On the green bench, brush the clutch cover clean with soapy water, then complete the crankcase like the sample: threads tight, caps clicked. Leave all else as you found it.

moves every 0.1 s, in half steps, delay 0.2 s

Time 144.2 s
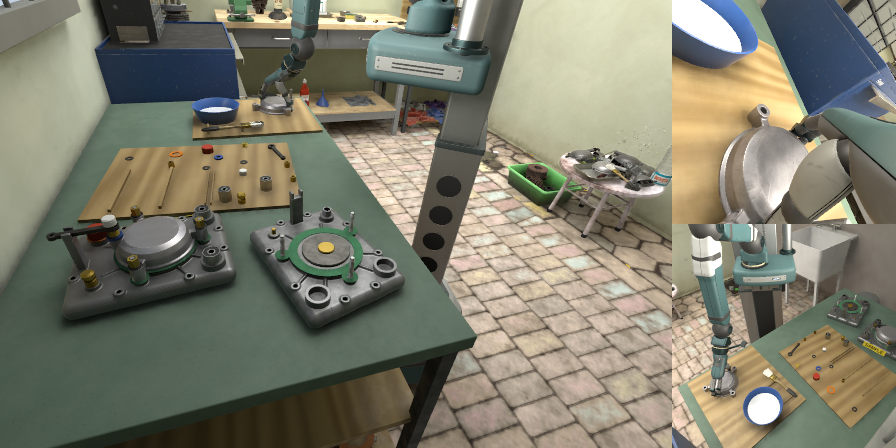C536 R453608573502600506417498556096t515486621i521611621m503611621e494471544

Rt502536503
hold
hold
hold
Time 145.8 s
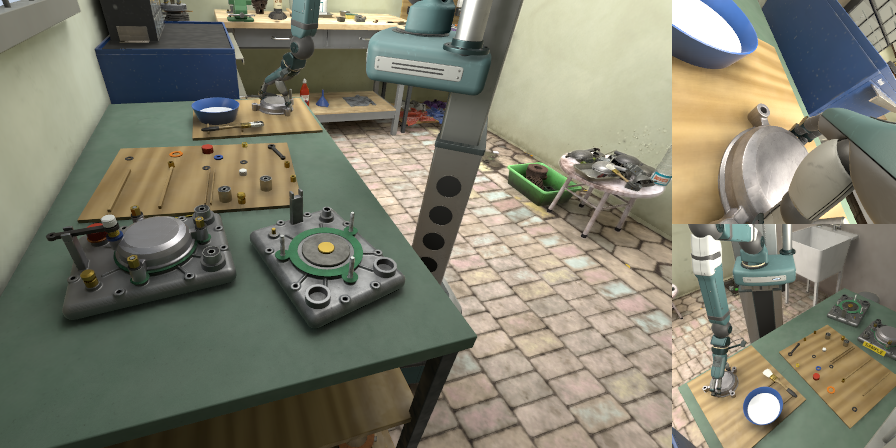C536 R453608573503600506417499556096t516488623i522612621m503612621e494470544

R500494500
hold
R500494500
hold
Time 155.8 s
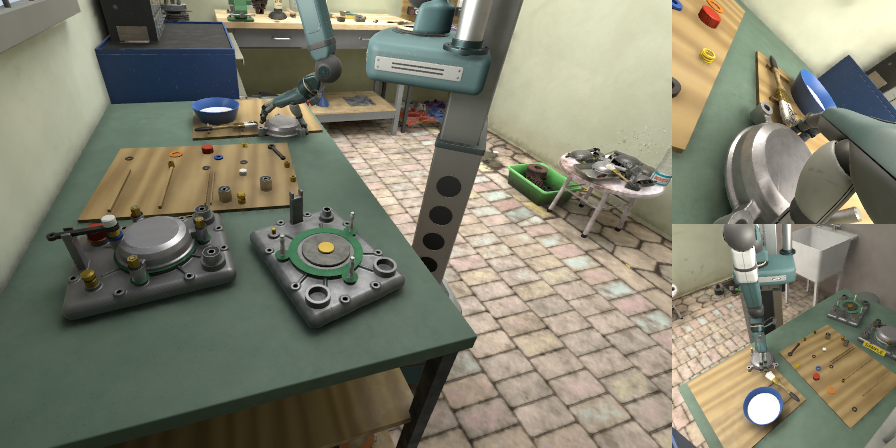C536 R465610525490599511404487524096t515475616i521618617m504618619e479476523

Ri500497501m500494503
Rt500502501m500494503
Rt500498500m500495503
Rt500510503i500491503m500496500
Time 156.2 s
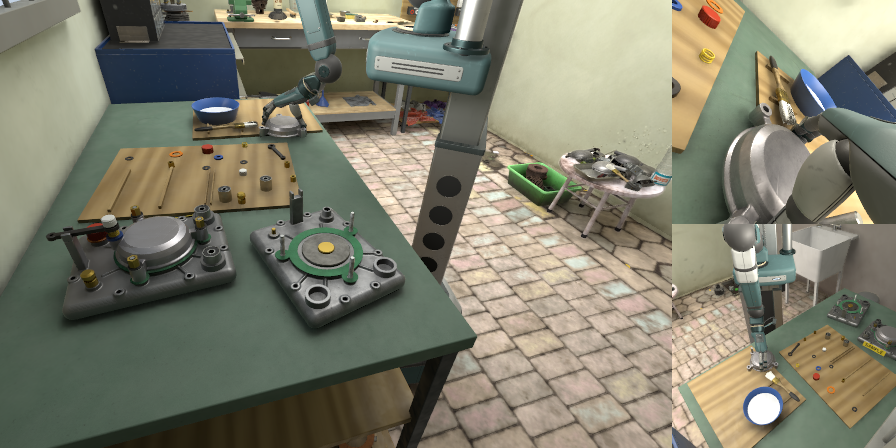C536 R465610525490599511404487524096t515479618i521612621m504612623e479476523

Rt501526506i499481505m500491500
Rt501540507i499473506m500486501
hold
Rt500538505i499471506m501484502
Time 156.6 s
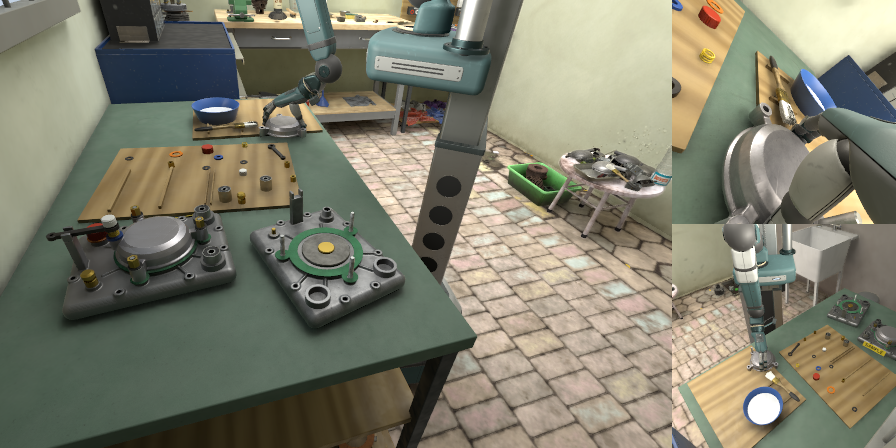C536 R465610525490599511404487524096t515482619i521610621m503610623e479476523

Rt501539505
hold
hold
hold
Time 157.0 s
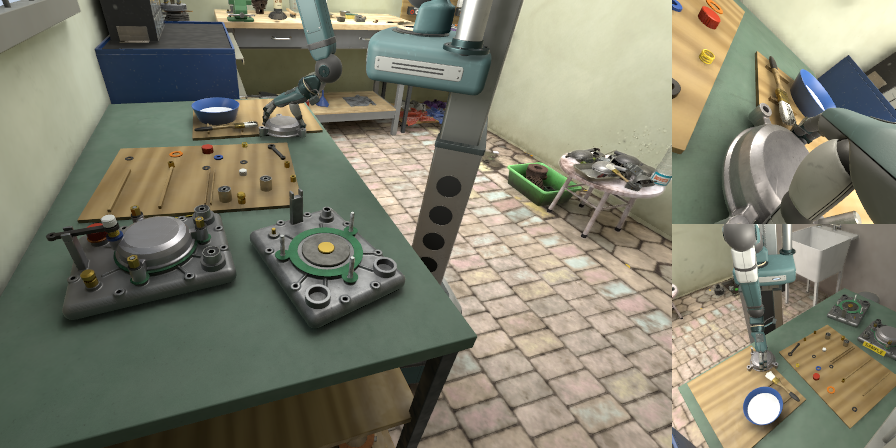C536 R465610525490599511404487524096t515482620i521610622m503610623e479476523

hold
hold
hold
Rt500536504m501482502
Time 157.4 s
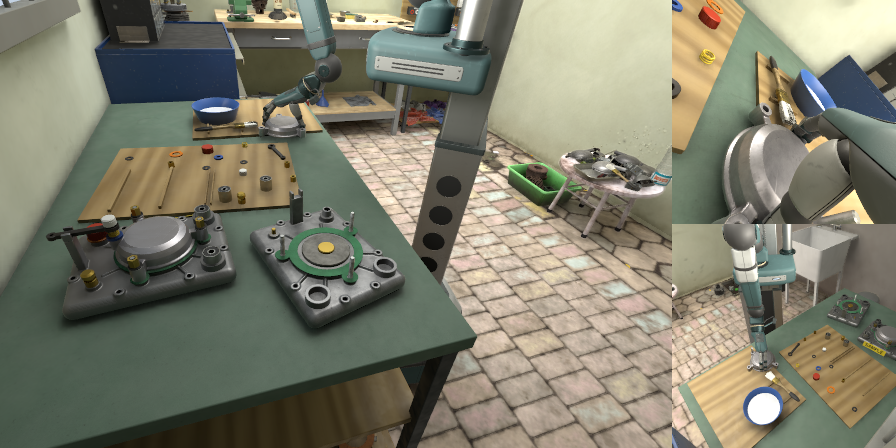C536 R465610525490599511404488524096t515483621i521611621m504611623e480475523

hold
hold
R499500502
R499496502
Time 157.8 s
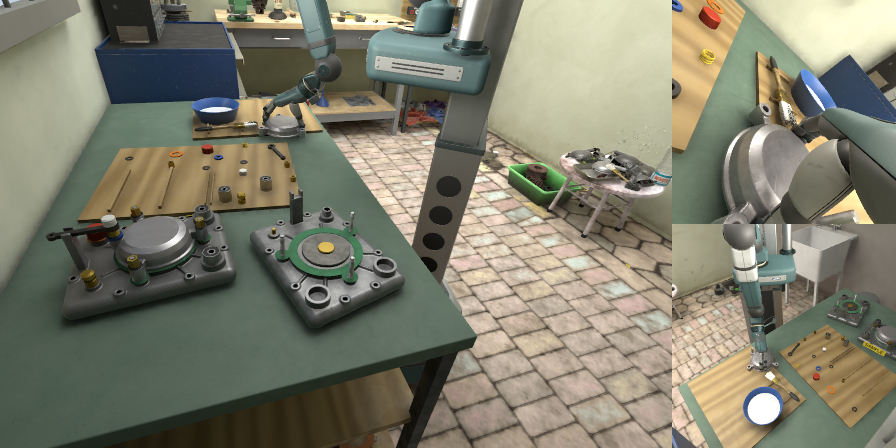C536 R465610525491599511404488524096t515483621i521611621m504611623e480475523

R499492502
R500486500
R500486500
R500488500
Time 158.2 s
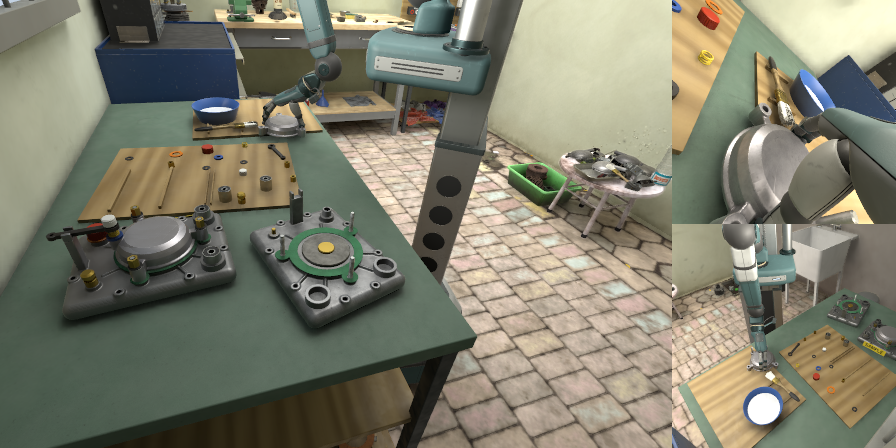C536 R465609525490599511404488524096t516483621i521611621m504611623e480474523

R500492500
Rt499535503i499469506m501481502
hold
hold
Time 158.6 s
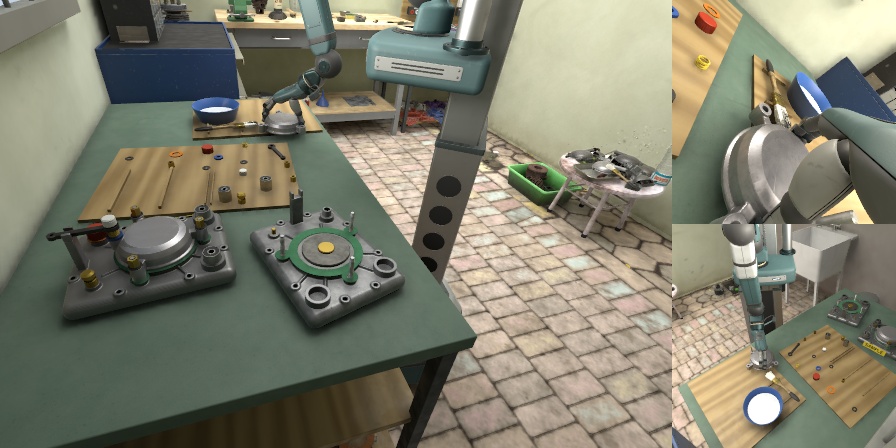C536 R465607525490599511404488524096t516483621i521611621m504611623e481472522

R501496498
R500492494500498500500t498534503i498468506
R500488487500496500500
R498484482501494498500
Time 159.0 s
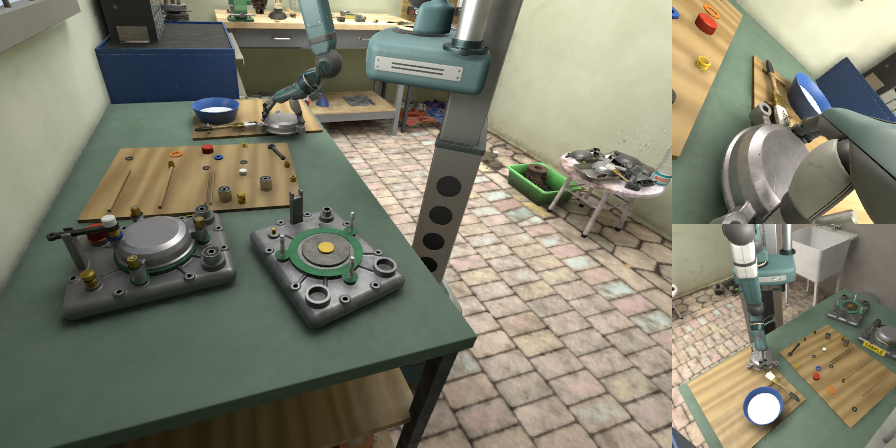C536 R465607525490599511404488524096t516484621i522612621m504611623e481472522

R498480476499492497500
R498476471499492497500
R499478472498492499500t498533503m502480502
R497480478500494500500
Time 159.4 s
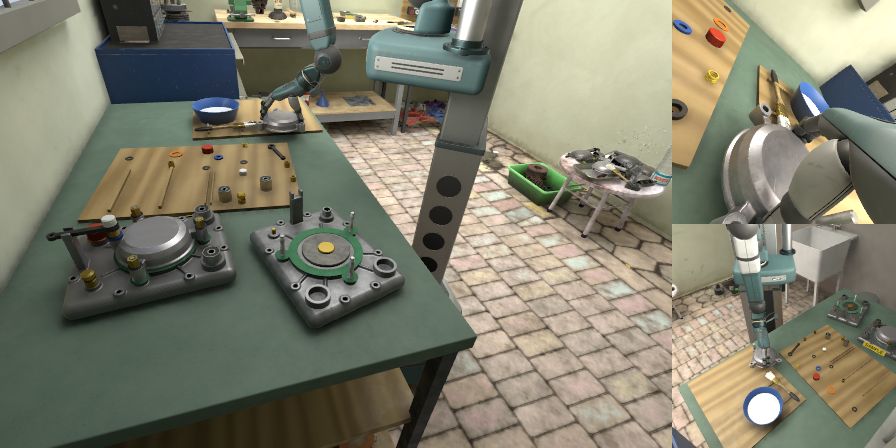C536 R465604521491599511403489519096t516484621i521612621m504611623e482469519

R497486484500496500500
R498490489500496500500
hold
hold
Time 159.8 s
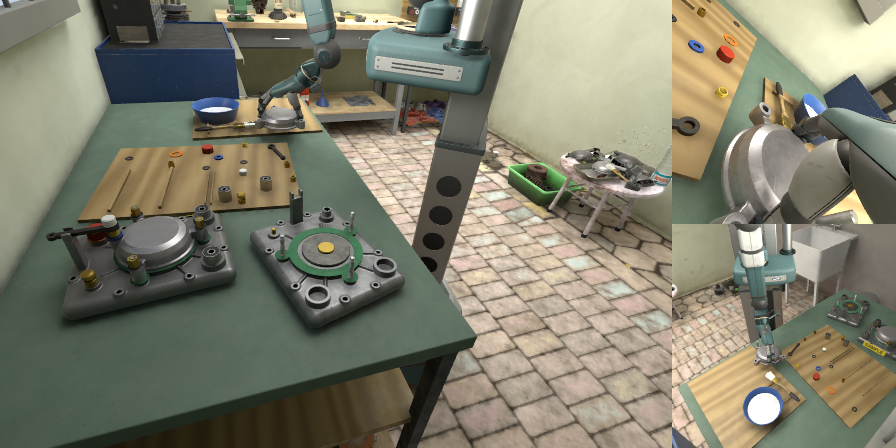C536 R464600517490599510402489515096t516484621i522612621m504611623e483464515

Rt497532503i498467506
hold
hold
R499498496
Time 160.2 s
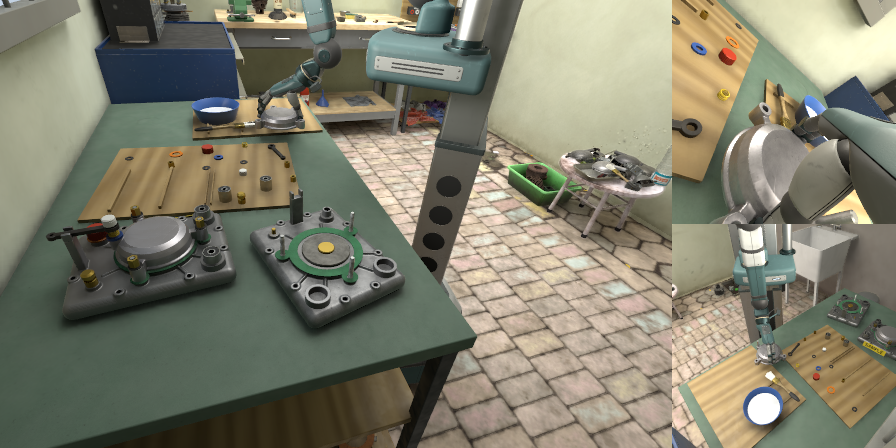C536 R464600516490599510402489515096t515484621i522611621m504611623e483464514

R499496491500498500500
R496494482500494500500
R494494475500492500500
R492494463500488500500
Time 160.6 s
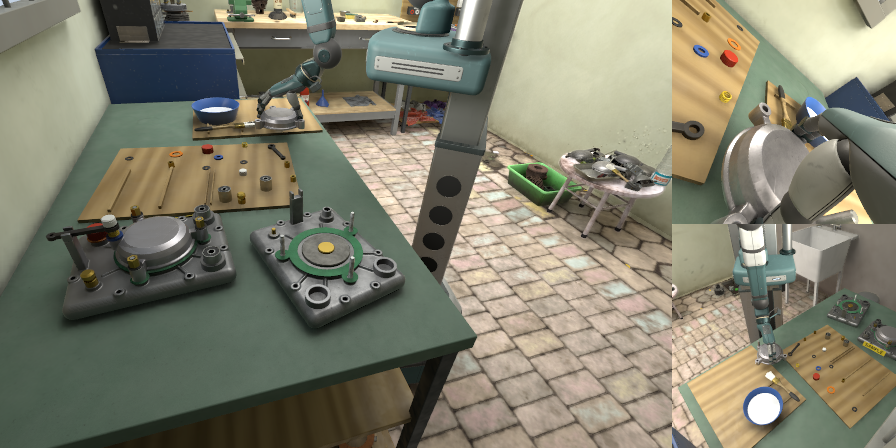C536 R464600515490599510402489514096t515484621i522611621m504611623e483464514

R489492454500486500500t498531503m501479503
R487490442500482500500
R486488433500478500500
R487488423500476500500
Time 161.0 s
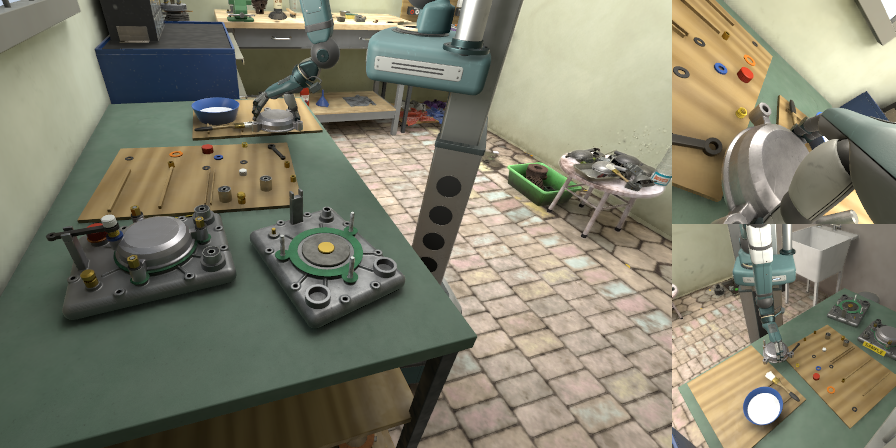C536 R462599507490599509401489505096t515484621i522611621m504611623e482462508

R490486416498476499500
R495486413498474499500
R499484415500474500500
R502486422500478500500t498530503i498466506
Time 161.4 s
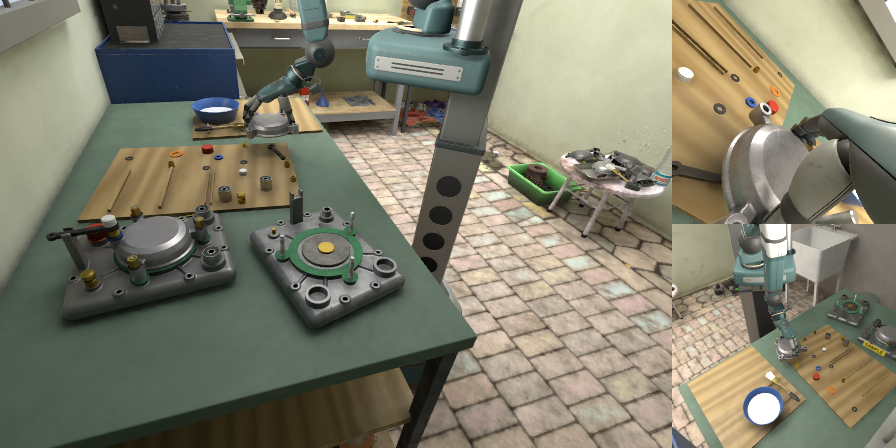C536 R460596491489599507401490488096t515484621i522611621m504611624e483460496

R504486429498480499500
R508488437498482499500
R509488439499482502500
R512486436499480502500
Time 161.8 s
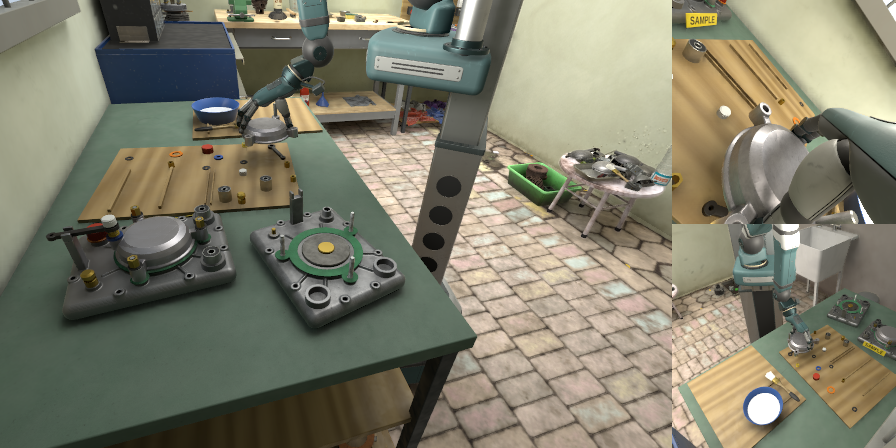C536 R460594476488599505404490472096t515484621i522611621m504611624e486457485

R517484430500480500500
R521484423498478499500
R526482416498476499500
R530482415500474500500t498529503
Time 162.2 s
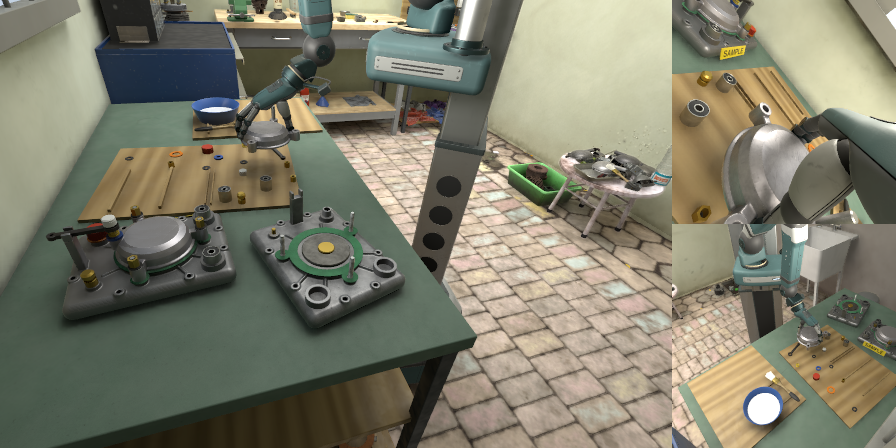C536 R462591463487599504409490459096t515484621i522611621m504611624e490454477

R534480417500474500500
R537480415500474500500
R539480416498476499500
R539482416498476499500
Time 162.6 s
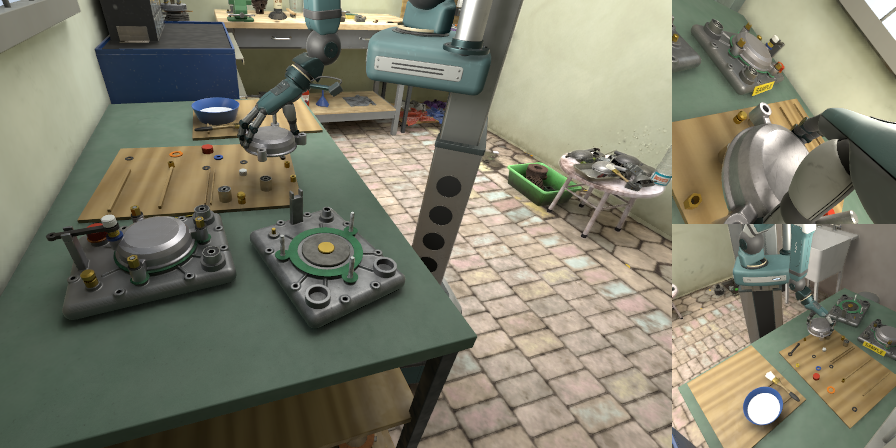C536 R468588446487599501418490443096t515484621i522611621m504611624e498451467

R538482418498476499500
R541484417500476500500
R541486417500476500500
R541490417500476500500t498528503i498465505m502478502
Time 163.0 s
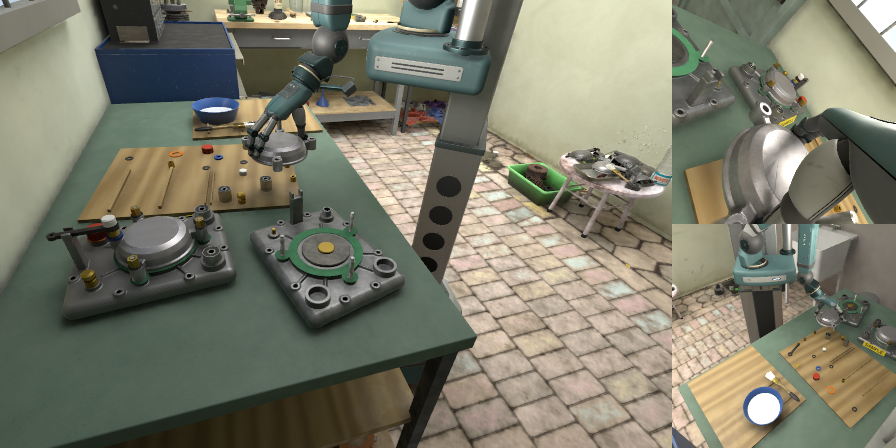C536 R476585429487599499429490430096t515484621i522611621m504611624e506448459

R541492417498478499500
R541492417498478499500
R541494417498480499500
R542498418498480499500
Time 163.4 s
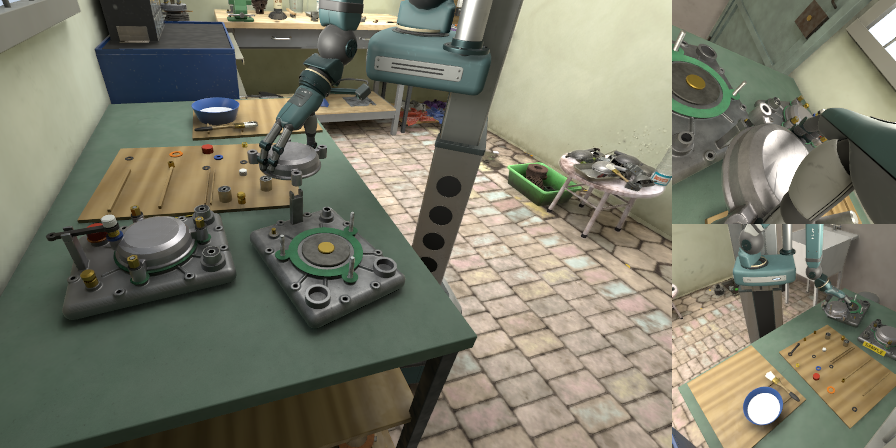C536 R483583412487599497442490419096t515483621i522611621m504611624e514447452

R542500418498480499500
R542500419500480500500
R541500421500482500500
R537502426498484499500
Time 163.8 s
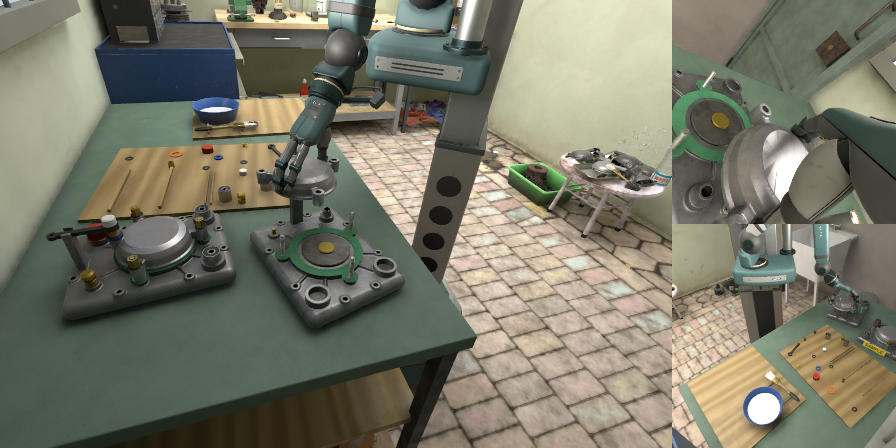C536 R491583395488599495454490412096t515483621i522611622m504611624e520448446

R534506434498486499500
R529508442498488499500
R526510452498490499500
R520510463
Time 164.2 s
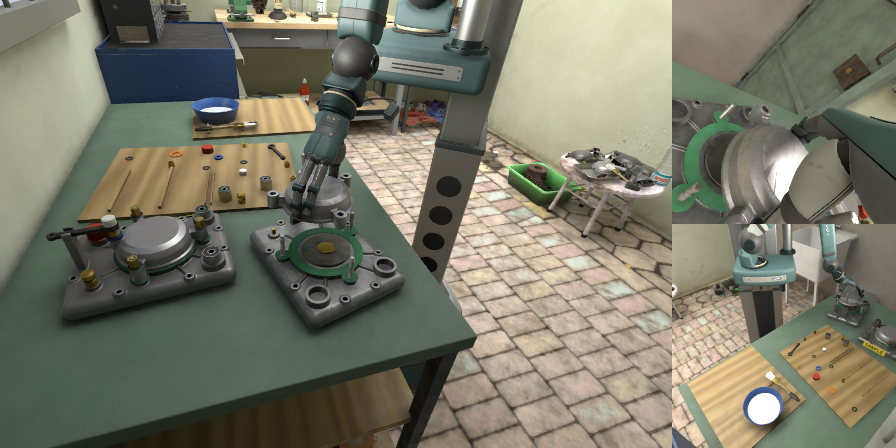C536 R498584381488599494464490407096t515483621i522611622m504611624e524451439

R515510471498496499500
R509506480500496500500
R509502488
hold
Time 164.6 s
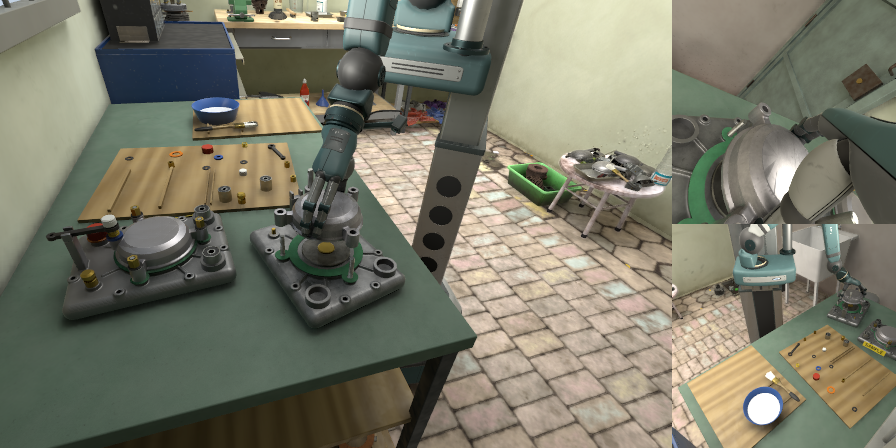C536 R502587373489599493468489406096t515483621i522610622m504611624e526455435

hold
hold
R500500500497500501500t499528503i498465505m501479502
R498504499
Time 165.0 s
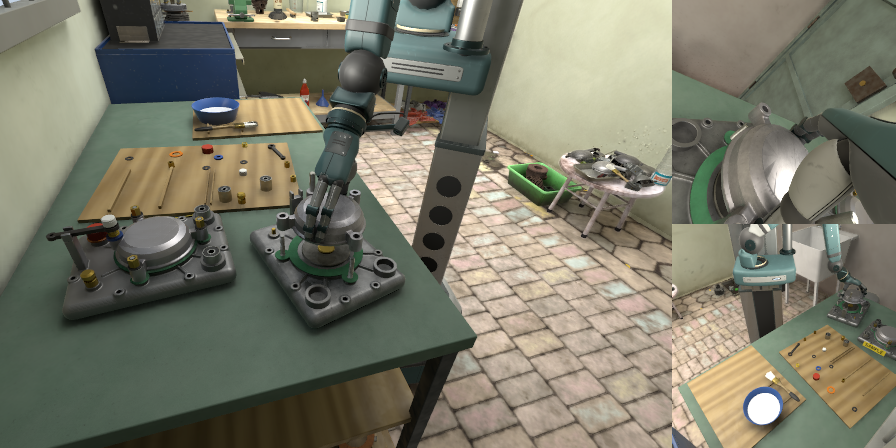C536 R502587372489599493469490406096t515483621i522610622m504611624e527456434

R498510499
R496512499497500501500
R498510499
R498506499
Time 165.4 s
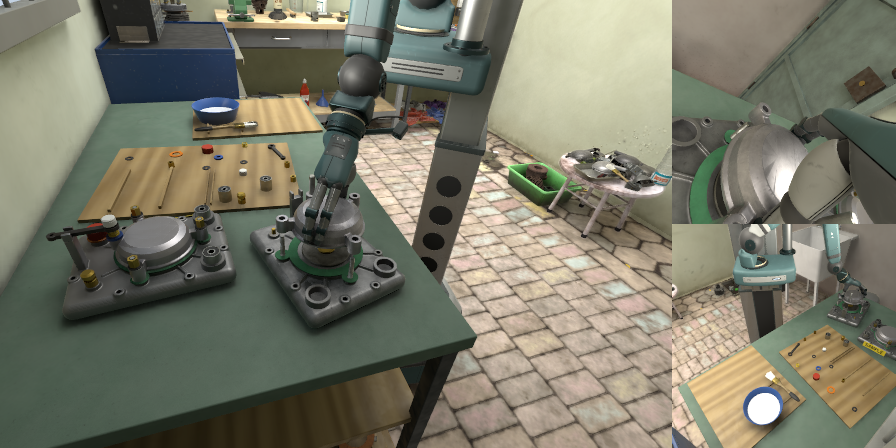C536 R502589372488599492469488406096t516483621i522610622m504610624e526457433

hold
hold
hold
R501502503
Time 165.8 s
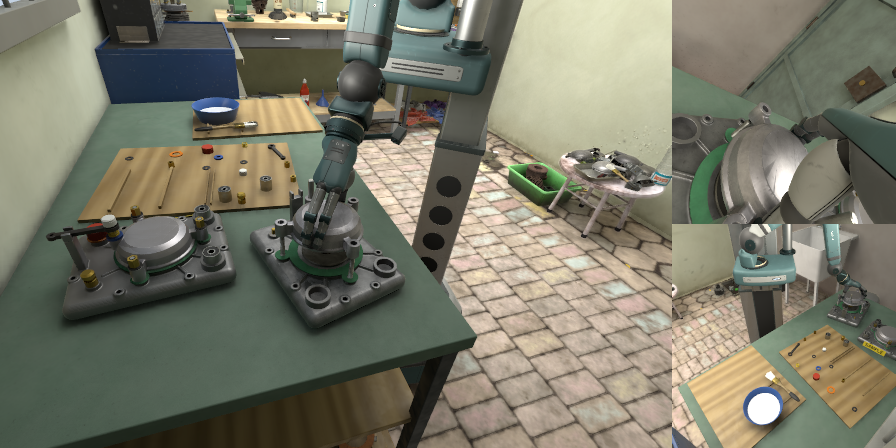C536 R502590371488599491469488406096t516483621i522610622m504610624e526459432

R501506503
R499508502i498464505
R500506500
R500504500
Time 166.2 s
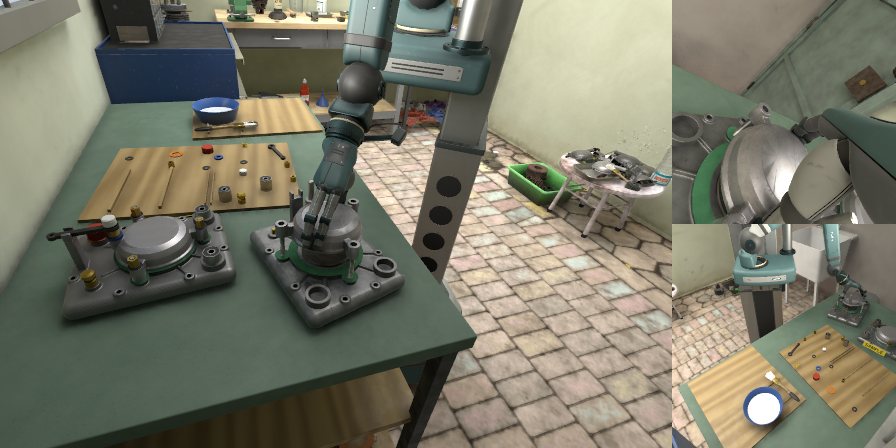C536 R502591372488599491469488406096t516483621i522610622m504610624e525459432

R502502501
hold
hold
hold
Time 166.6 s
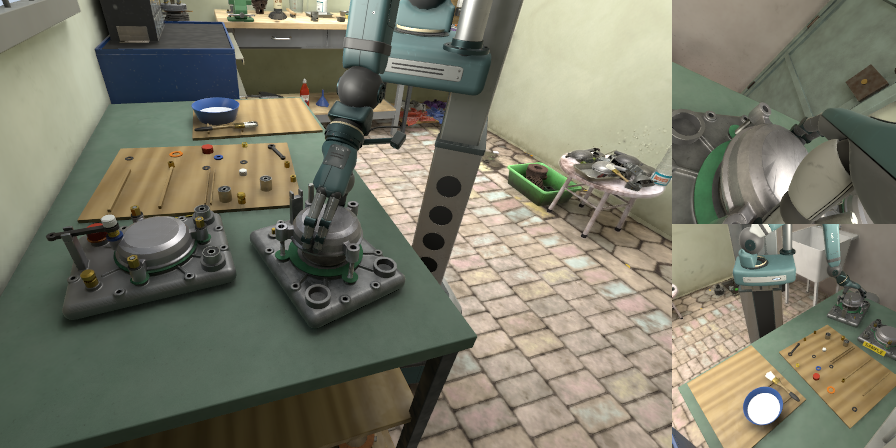C536 R502592372488599491469488406096t516483621i522610622m504610624e525460431

R500504500
R500510500
R499518502
R499520502
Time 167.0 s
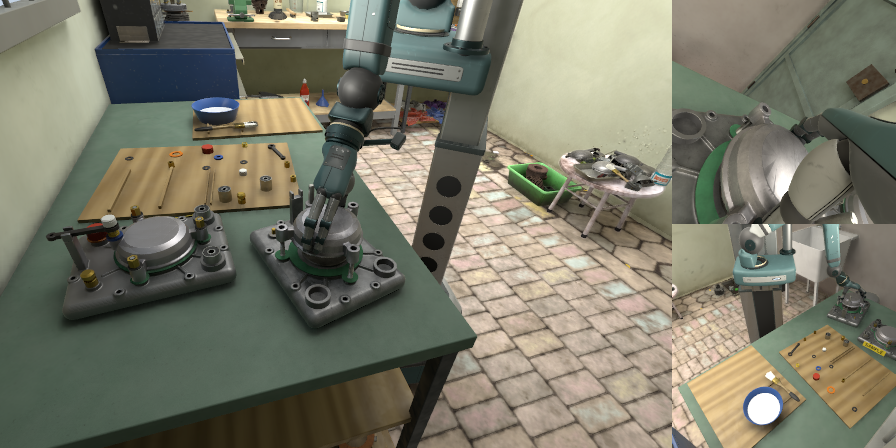C536 R502593372488599491469488406096t516483621i522610622m504610624e525461431

R500522500
R500522500502500501500
R500518500504500499500
R500512500505500498500t497528503i498463505m501479502
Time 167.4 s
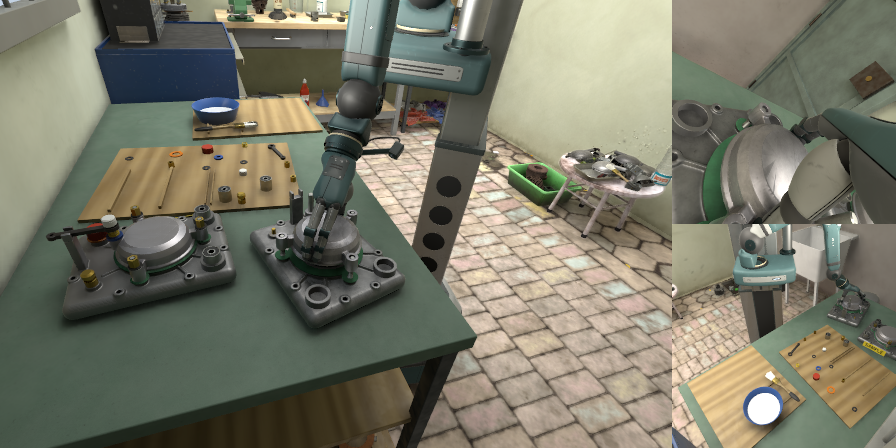C536 R502598372488599491469488406096t516483621i522610622m504610624e524464429

R500508500
R500508500503500499500
R500504500503500499500
hold
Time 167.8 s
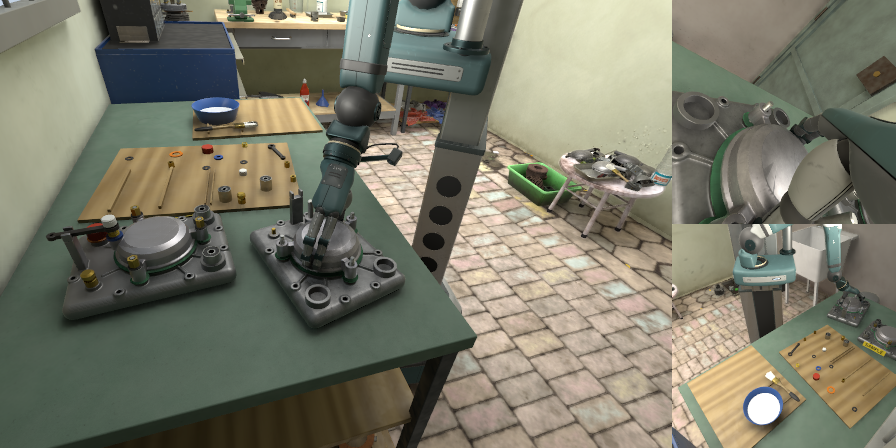C536 R502601372489599494469491405096t516483621i522610622m504610624e524467428

hold
R500500500t497522504i498472505m501484502
Rt499507502i499491503m501495501
Rt500499499i500501499m500501499
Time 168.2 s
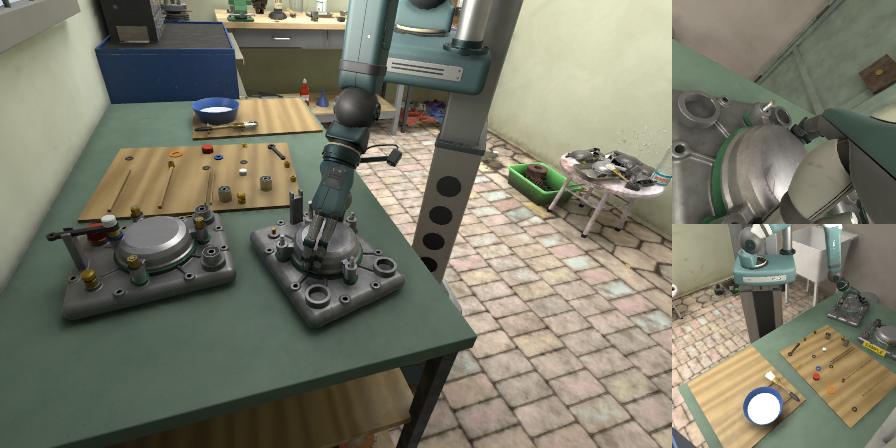C536 R502601372490599495469492405096t516483621i522610622m504610624e523467428

Rt500497498i500503498m500503498
Rt500495497i500506497m500506497
Rt505492494i500509494m500509494
Rt500495496i500505496m500506495
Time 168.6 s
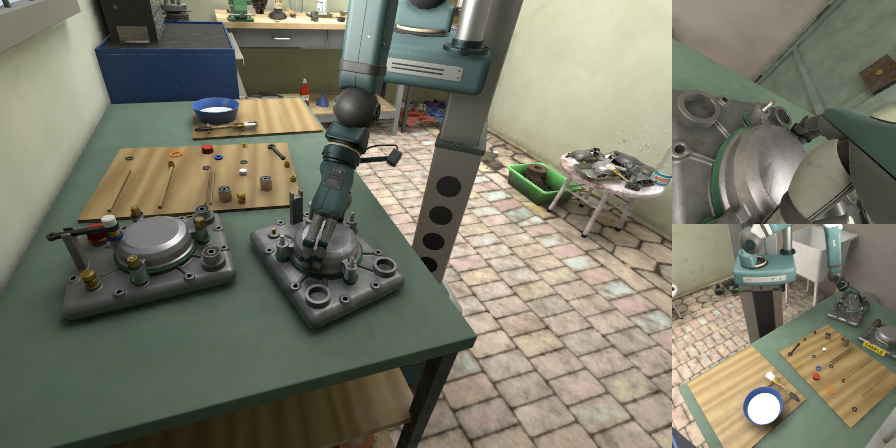C536 R501601372490599495469492405096t516480619i522612620m504612623e523467428

Rt498499498i500502498m500503497
hold
Rm500499501
hold
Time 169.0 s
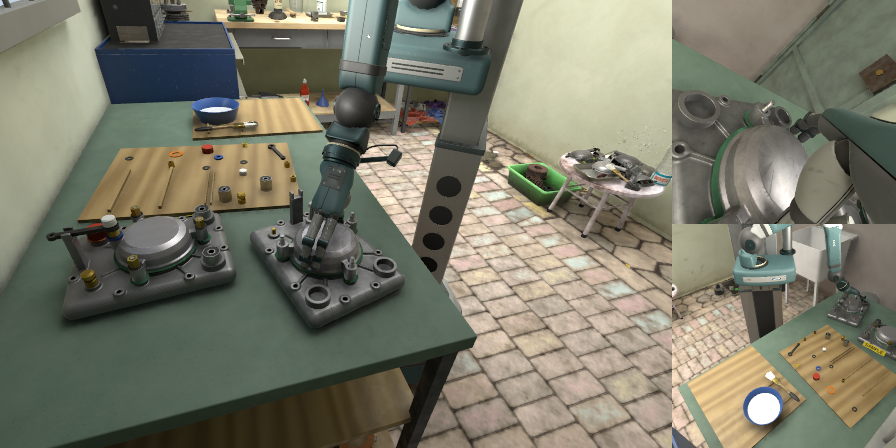C536 R502601372490599495469492405096t516475615i522618616m504619618e523467428

Rm500499500
R500498500
R500484500
R500468500
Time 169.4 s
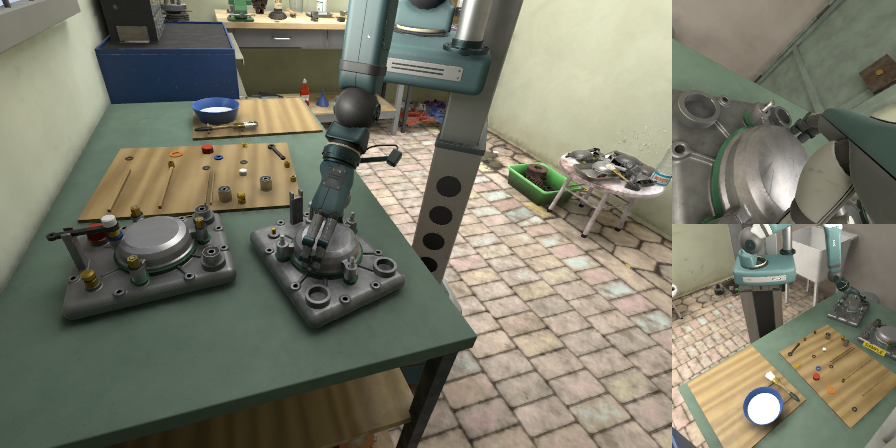C536 R502601372490599495469492405096t515475616i522618616m504618618e523467428

R500450500
R499440502
R492432504500502500500
R483432507500504500500
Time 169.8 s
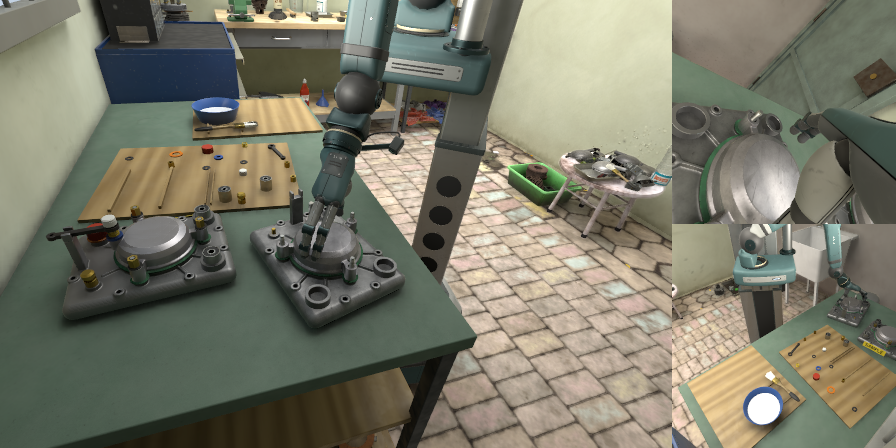C536 R501594371490599495469492405096t515475616i522618616m504618618e525463430

R476446508500504500500
R478464509500504500500
R485482505
hold
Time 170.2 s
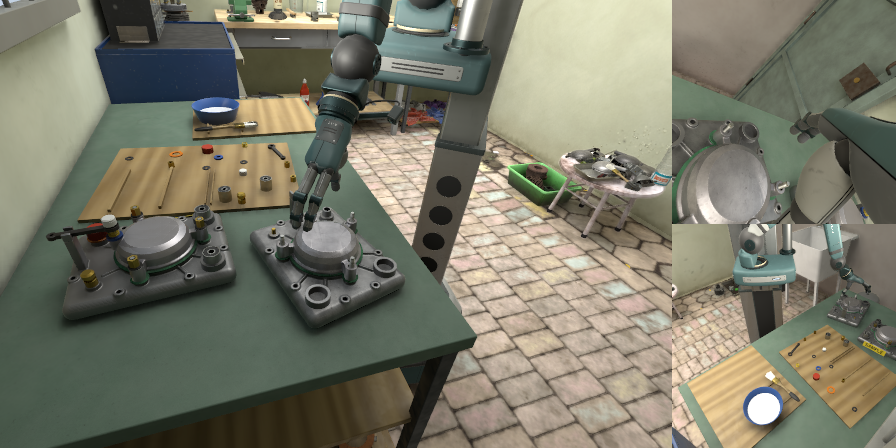C536 R498582373489599495466491406096t515475616i522618616m504618618e526453437

hold
hold
Rt500501501i499499501m500499501
Rt500503502i498496503m500484503
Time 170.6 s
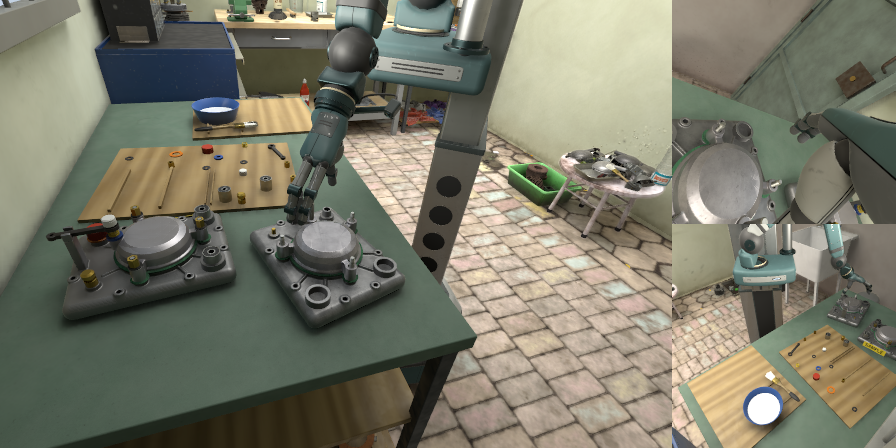C536 R497580373489599495466491407096t515475616i522618616m504618618e526451439

Rt500507505i495492506m500448493
Rt502510506i495489506m501433469
Rt501510505m502447456
Rt500507503m502476469
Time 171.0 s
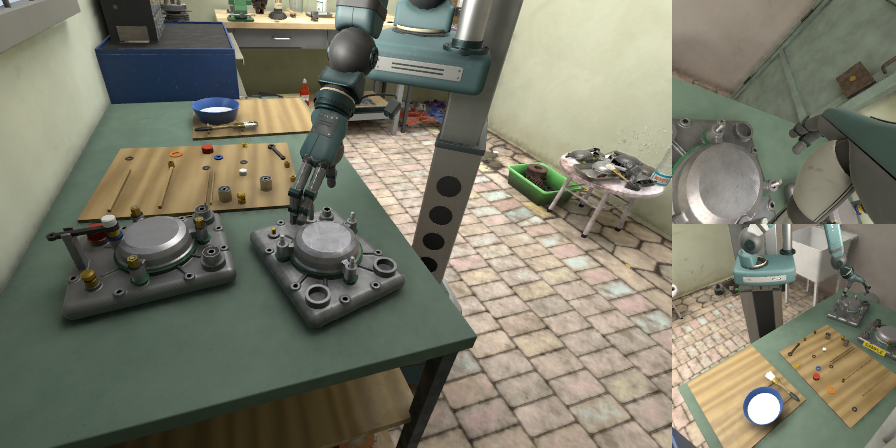C536 R497580373489599495466491407096t515479619i518614620m504582617e526451439

Ri499500500m501494487
Rm500498493
hold
Rt500506501i500496501
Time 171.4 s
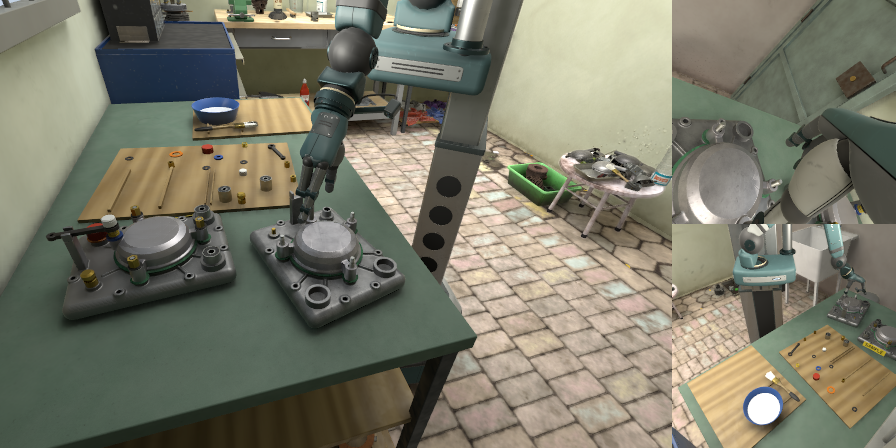C536 R497580373489599495466491407071t516488623i516604624m506544579e526451439

R490500509501504498500t500515501i500489502
R477500522501508498500t500516498i500488501
R457500542501514498500t499513494i499488496
R439502559500518500500t500512487i500490491
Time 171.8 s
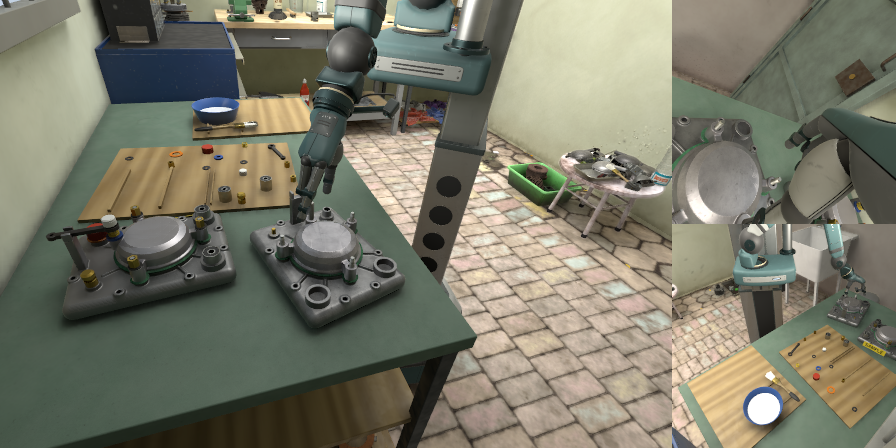C536 R496580374490599496464492407057t516498624i516597626m506543574e526451439

R426502571501524498500t500511485i500487483
R420502575499526497500t501512488i501489486
R420502580501526498500t501512493i501490491
R421502582501526498500t501508498i502490498
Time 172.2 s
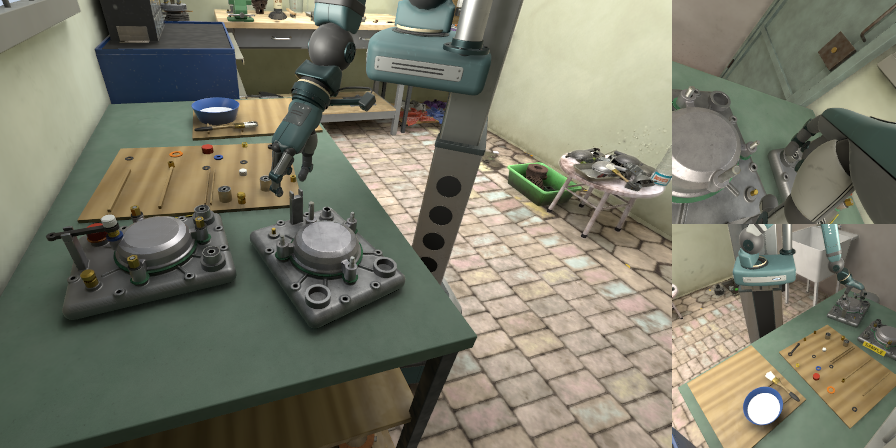C536 R483581386491600497451493413032t516515610i515580613m506543574e520450443

R425502586501528498500t501503500i501495500
R429504591499528497500i500496500
R436504596501528498500i500498500
R441504600501528498500t500501500
